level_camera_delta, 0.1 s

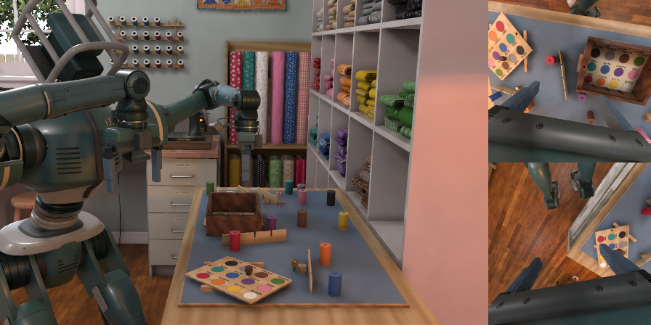R -233 293 1103, 0 100 0, 66 0 75, 110. L 11 359 1447, 0 99 -13, 3 13 99, 110. Base. Camera 560, 0 22 98, 100 -1 0

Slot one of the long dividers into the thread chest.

R500500500 L503511504497490504500 B500500500
